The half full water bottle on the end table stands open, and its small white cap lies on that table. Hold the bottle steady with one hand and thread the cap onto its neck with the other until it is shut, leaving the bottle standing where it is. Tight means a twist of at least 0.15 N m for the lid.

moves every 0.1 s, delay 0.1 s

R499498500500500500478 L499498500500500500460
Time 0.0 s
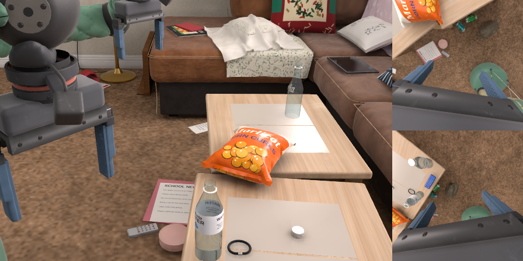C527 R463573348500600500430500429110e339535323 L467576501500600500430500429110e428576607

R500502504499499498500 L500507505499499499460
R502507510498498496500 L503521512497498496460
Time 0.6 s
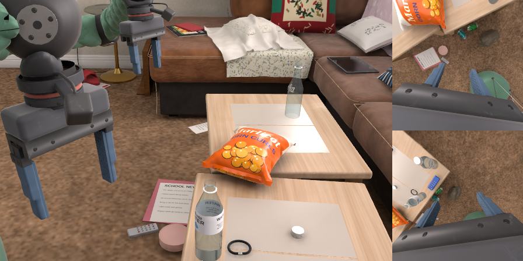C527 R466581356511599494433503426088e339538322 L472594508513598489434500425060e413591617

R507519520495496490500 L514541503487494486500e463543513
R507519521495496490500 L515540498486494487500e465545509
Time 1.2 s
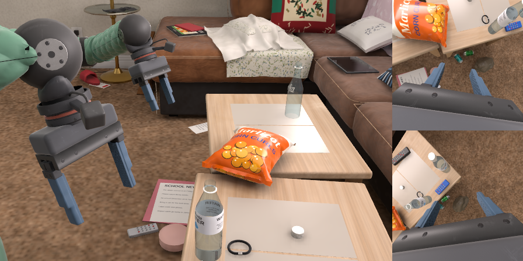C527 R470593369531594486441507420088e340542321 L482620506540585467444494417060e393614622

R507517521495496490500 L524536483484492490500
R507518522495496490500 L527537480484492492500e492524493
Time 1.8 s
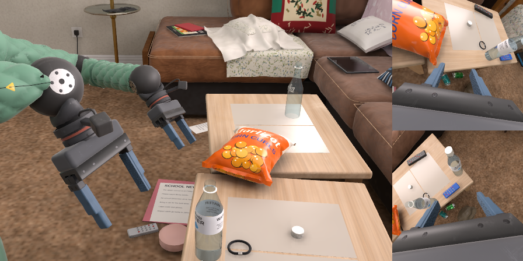C527 R476605382550584479450509414088e343546324 L500643492557567453459474413060e393628615

R506517521495496490500e511511508 L537523468490491504500
R506517521496496491500e512512509 L537520468493491508500
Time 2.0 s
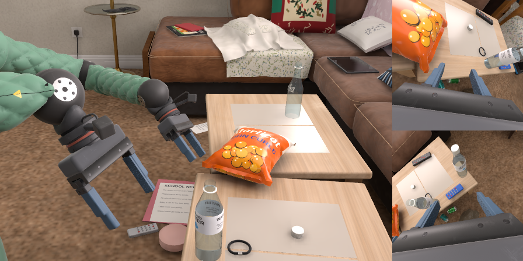C527 R477609387556579478453509412088e345548325 L508648485559565451465466413060e399631610

R506516520496496491500 L534516470496491510500
R505514518496497492500 L530511474499492511500
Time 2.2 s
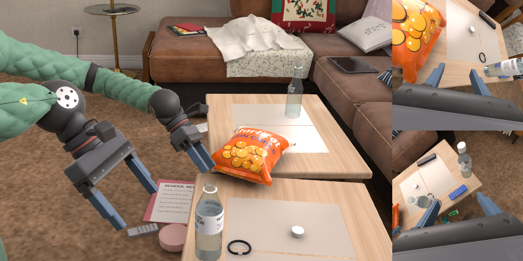C527 R479613391562575477456509411088e347550326 L515652479557567453473461412060e409629605

R504513518496497492500 L526507477501493512500
R505513519496497492500 L523504481502494512500
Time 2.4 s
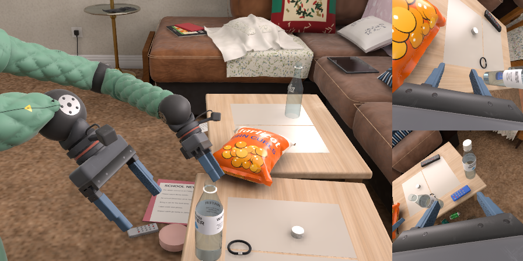C527 R480616395566571477458509410088e348552327 L521655474553572456481460411060e418626600

R506516521495496491500 L520503484503494511500e538484474
R506516521495496491500e514517513 L518502486504495511500e535482475
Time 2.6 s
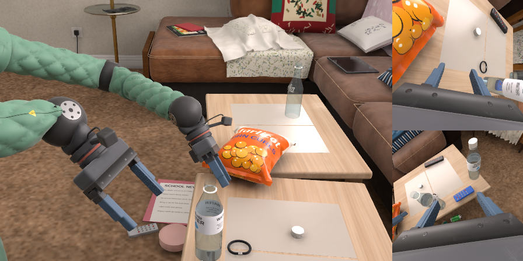C527 R481620399571566476461509408088e351555329 L525656470549577459488460409060e425623595

R506515520496496491500e513516513 L517501487504495511500e531488473
R505513519496497492500 L516500488504495510500
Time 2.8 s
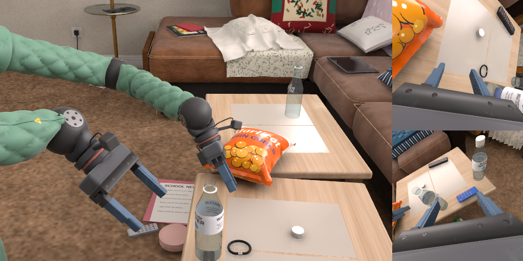C527 R483623403575561476464508407088e353557331 L529657468544582463494462408060e432619590

R504514518496497492500 L516500487505495510500
R504512518496497492500 L517500486505495511500
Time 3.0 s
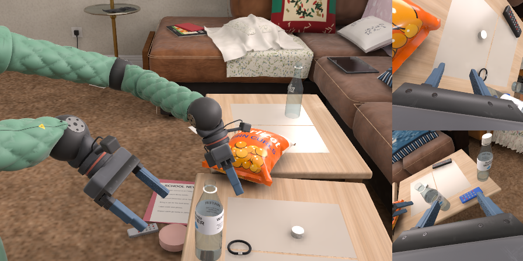C527 R484626407579556476466507406088e355561333 L533657465539586468500465406060e436620584

R504512517496497493500 L518498485506494512500
R504512517496497493500e511520512 L518498484506494511500
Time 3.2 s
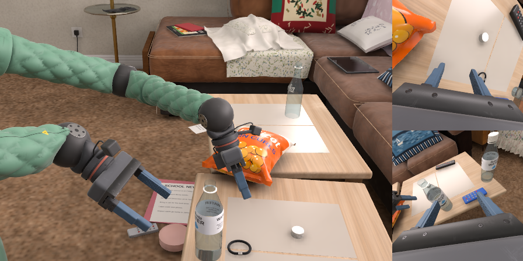C527 R485629410582552476468506405088e356564335 L537658462533590473507469405060e440623575

R505513519496497492500e512519514 L520496482507493512500
R505514520496497491500 L522496482507493512500
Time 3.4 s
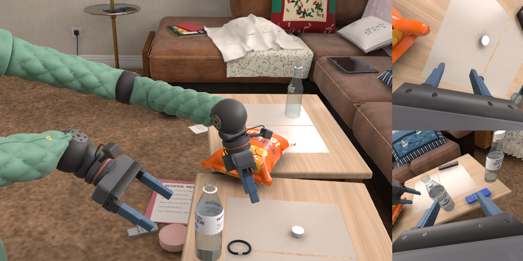C527 R486632414585547476471505405088e358567337 L541657459526594478514474404060e445626565

R505516521496496491500 L525495481508492513500
R505513520496496492500 L527492480508491512500
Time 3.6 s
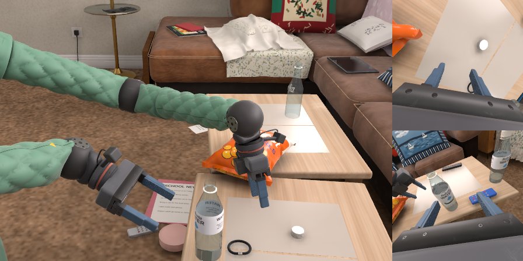C527 R488635418589541477473504404088e360572340 L546657455518597484521481404060e450627553

R504514520495496492500e511522517 L529490477509490512500
R504512518496497492500e510519516 L531489476508490511500
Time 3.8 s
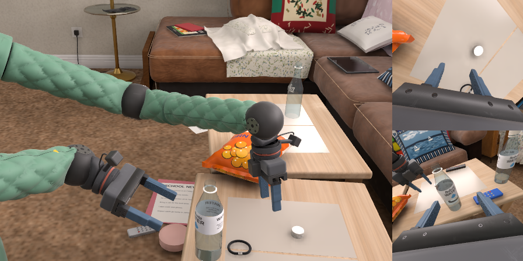C527 R489639422591535479476502403088e362576343 L552656450510599491529489405060e456626539

R504511516497498493500e510518517 L532487477507490509500
R503510513497498494500 L528488480505491506500
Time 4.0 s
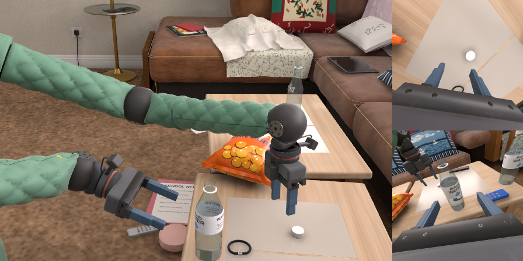C527 R490642426593530479478501402088e364579346 L559654445503600497536496407060e460622524

R502504510497498496500 L521489485504493503500
R499503507 L511494492
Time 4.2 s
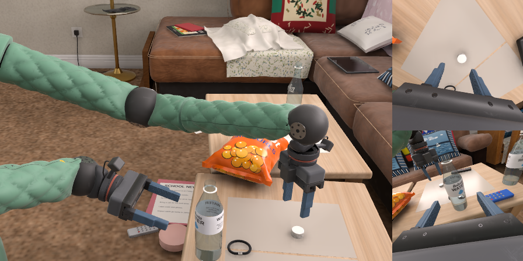C527 R490643428594527480479500402088e365581348 L564652442499600499541500409060e463618515

R499499502500500499500
hold
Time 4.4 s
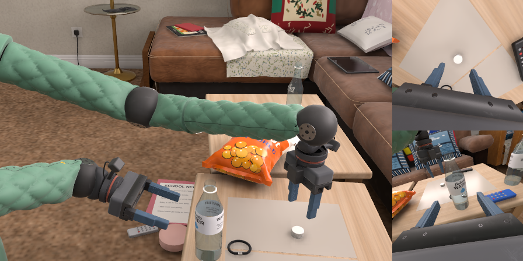C527 R490644429595526480480500402088e365581348 L565651441499600500542500409060e463617513

hold
hold
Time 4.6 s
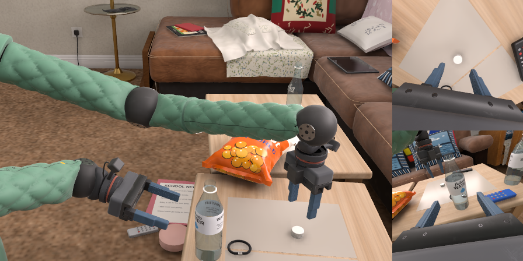C527 R490644428595526480479500402088e365581348 L565652441500600500542500409060e463617513

hold
R500498500 L499498500
hold
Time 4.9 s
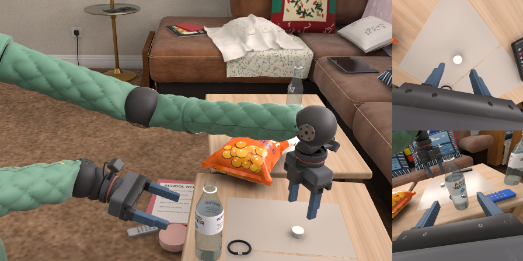C527 R490644428595526480479500402088e365581348 L565652441500600500542500409060e463617513

hold
L498496501
hold
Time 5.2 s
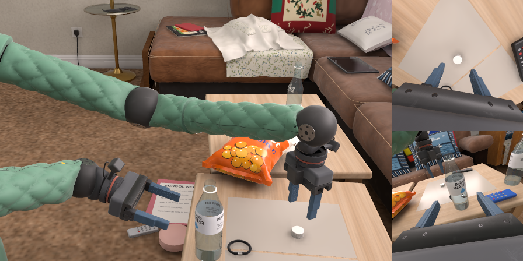C527 R490644428595526480479500402088e365581348 L565652441500600500542500409060e463617513

hold
hold
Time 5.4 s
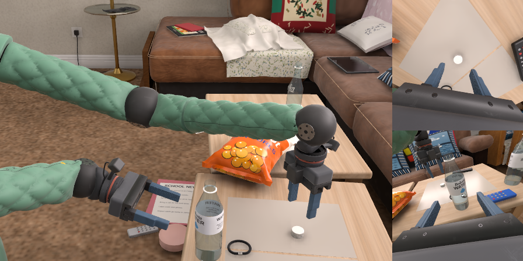C527 R490644428595526480479500402088e365581348 L565651441500600500542500409060e463617514

R512499497 L499507500
R527499494e509506515 L498518500
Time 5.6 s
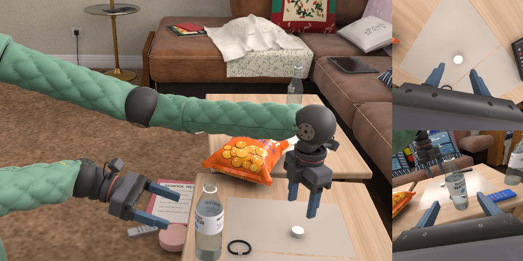C527 R491644428595526480480500402088e365582348 L565651441500600500542500409060e463617514

R539500492e512507521 L498527500
R542500493e513507524 L499529500
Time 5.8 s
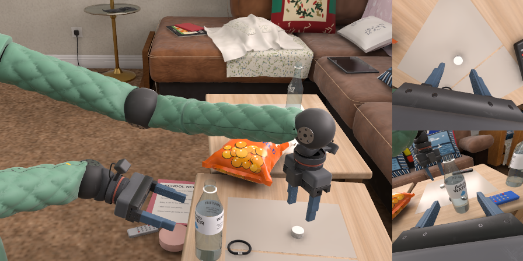C527 R498644427595526480479500402088e368582352 L564657441500600500542500409060e462620514

R539501492500499500500e512509523 L499526500
R533501493e511511522 L499522500
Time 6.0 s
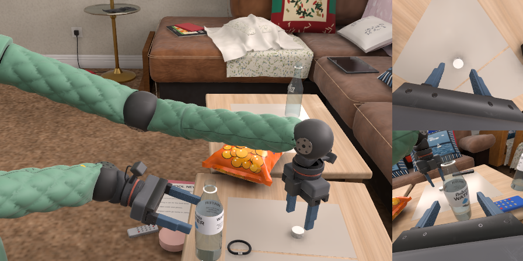C527 R507644425595526480479500402088e370583356 L564663441500600500542500409060e461622513

R524501494e509511519 L499515500
R517500497e507509516 L499510501
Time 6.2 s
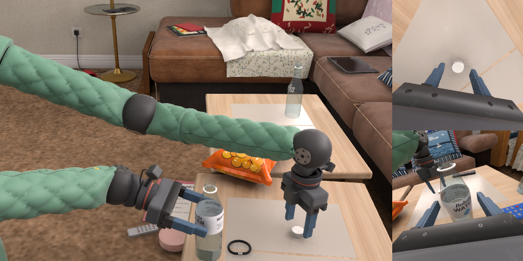C527 R514645423595526481480500402088e371584359 L564668441500600500542500409060e461623513

R508500498 L499505501
hold
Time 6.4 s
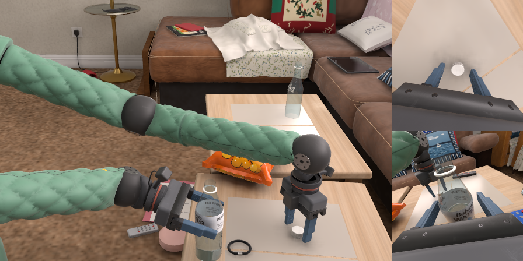C527 R517646423595526481480500402088e372584361 L564670441500600500542500409060e460624513

R499497501
R499497501500500500462 L499497500500500499460
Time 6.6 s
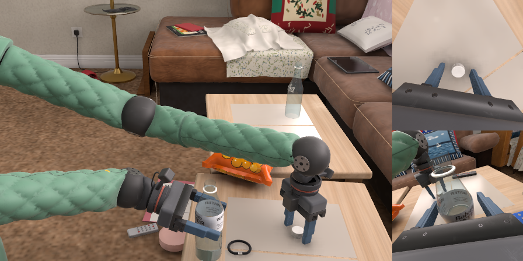C527 R517646423595526481480500402088e372584361 L564670441500600500542500409060e461624513

L499497500500500500460
L499498500500500500460
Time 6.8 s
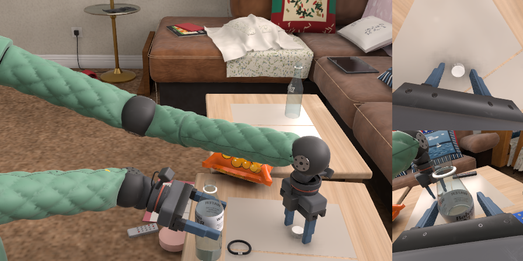C527 R517646423595526481480500402088e372584361 L564670441500600500542500409048e460624513

hold
hold
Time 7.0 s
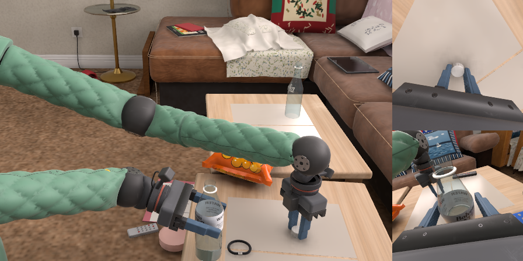C527 R517646423595526481480500402061e372584361 L564670441500600500542500409029e460624513

hold
hold
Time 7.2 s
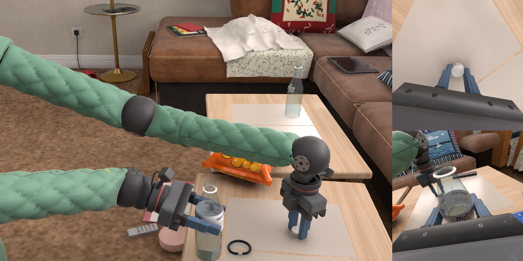C527 R517646423595526481480500402059e372584361 L564670441500600500542500409029e460624513

hold
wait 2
R498497500
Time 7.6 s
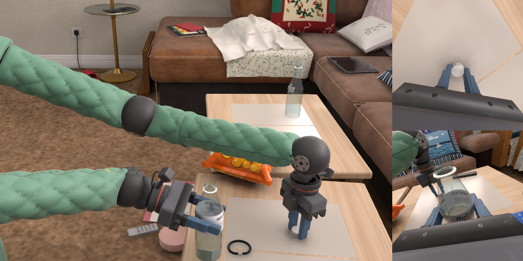C527 R517646423595526481480500402059e372584361 L564670441500600500542500409029e461624513

hold
hold
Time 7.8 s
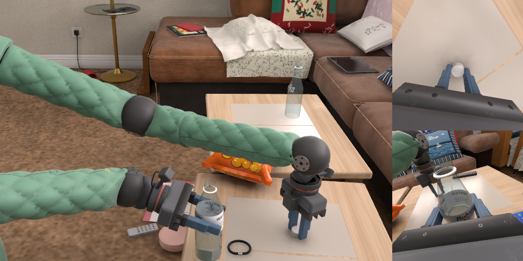C527 R517646423595526481480500402059e372584360 L564670441500600500542500409029e461624513

hold
L495482500499499500500
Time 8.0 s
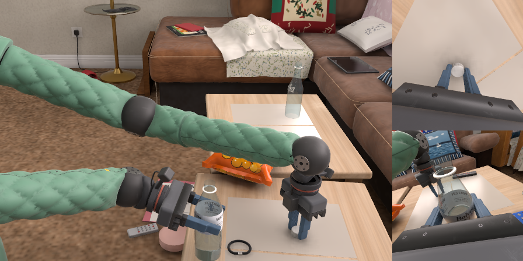C527 R517645423595526481480500402059e372584360 L564670441500600500542500409029e461624513

L491466498500498500500
L486453497500492500500
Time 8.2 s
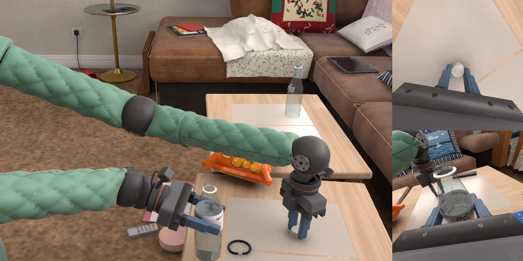C527 R517646423595526481480500402059e372584360 L563666441500600500543500410029e461623515

L480448494500487500500
L477447494500484500500e503494502
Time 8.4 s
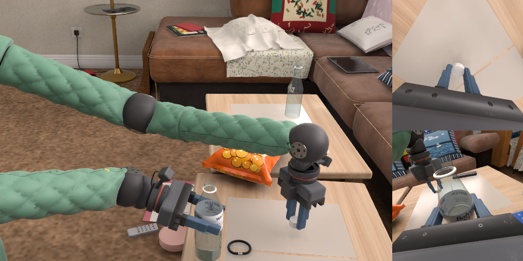C527 R517645423595526481480500402059e372584360 L561657440500600500549500413029e461622516

L476447493500483501500e503492501
L475446493500482501500e506483506
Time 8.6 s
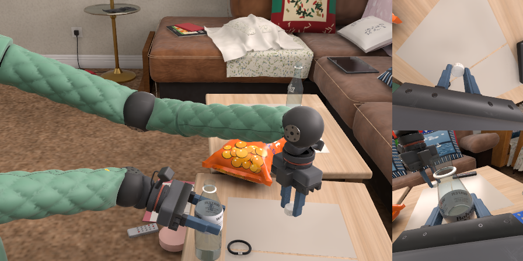C527 R517645423595526481480500402059e372584360 L556646439501600500558500419029e462620518

L474449492500483501500e508474512
L471449492499483500500e511467516
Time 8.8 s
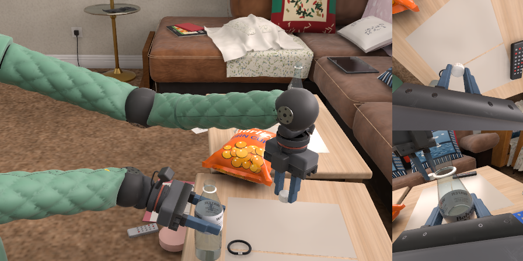C527 R517645423595526481480500402059e372584360 L551636437500600500568500427029e464615522

L469452491499483501500e509466517
L464456490499483501500e508466517
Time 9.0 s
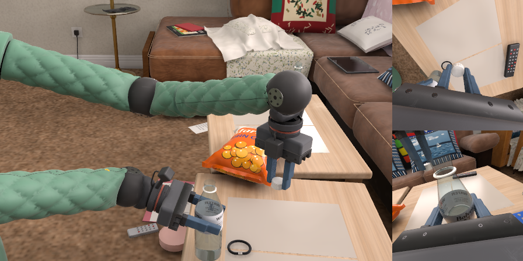C527 R517645423595526481480500402059e372584360 L545626436501600500576499435029e465608526

L459461488500483501500e506466517
L453473486500483501500e504471516
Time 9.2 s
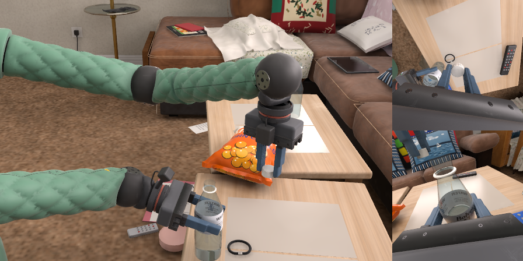C527 R517645423595526481480500402059e372584360 L538618433501600500584499445029e467600531

L449484485499483501500e502474518
L449495485499484501500e501479516
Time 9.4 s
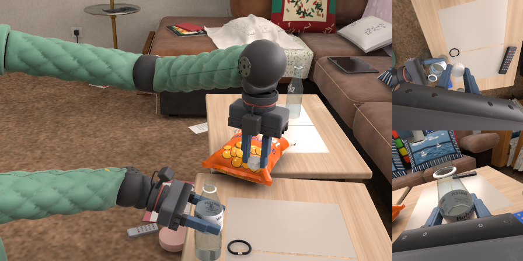C527 R517645423595526481480500402059e372584360 L528613430501600500590499455029e467594535

L455500487499486501500e500488510
L464503489500490501500e500499501
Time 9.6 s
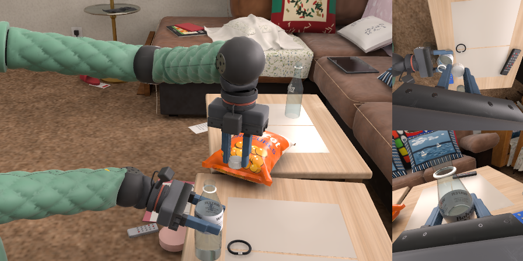C527 R517645423595526481480500402059e372584360 L518613427501600500594499465029e467591538

L475504492500495501500e499506499
L486503496e500506496
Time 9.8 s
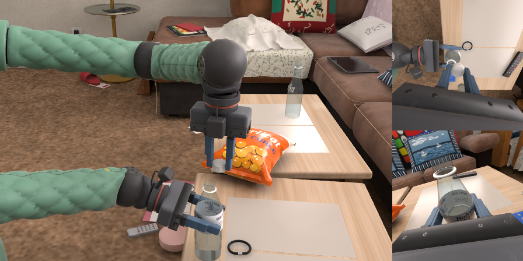C527 R517645423595526481480500402059e372584361 L512614425501600500596499471029e467591539

L494500498e500504497
hold
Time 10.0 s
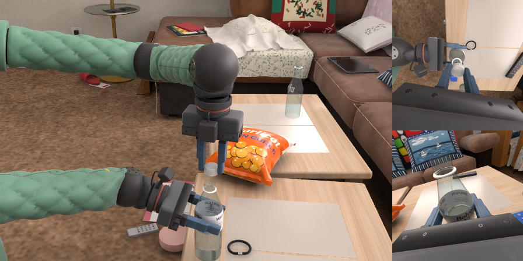C527 R517645423595526481480500402059e372584361 L510615425500600500596500472029e467591539

hold
hold
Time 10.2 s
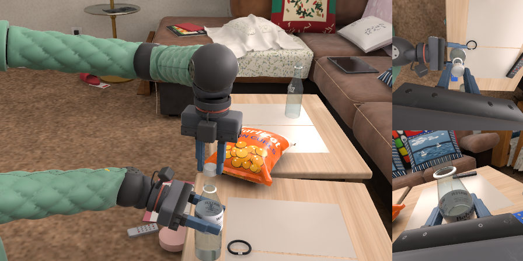C527 R517645423595526481480500402059e372584360 L510615425500600500596500472029e467591539

hold
hold
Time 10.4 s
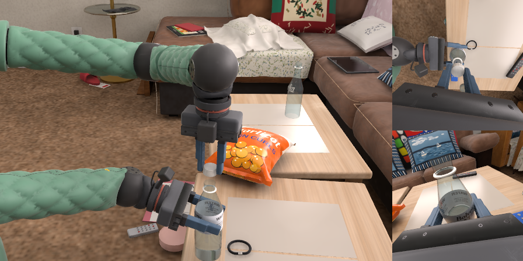C527 R517645423595526481480500402059e372584360 L510615425500600500596500472029e467591539

hold
hold
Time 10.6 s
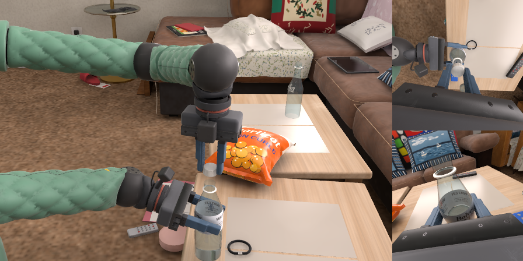C527 R517645423595526481480500402059e372584360 L510615425500600500596500472029e467591539

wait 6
L499502500
L498506500
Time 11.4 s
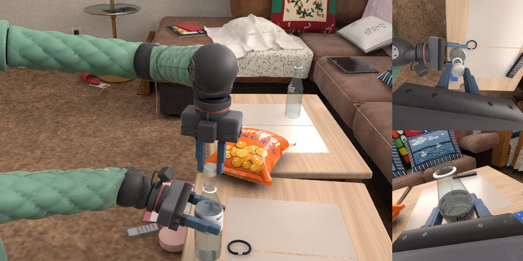C527 R517645423595526481480500402059e372584360 L510615425500600500596500472029e467591539

L498510500
L499510500
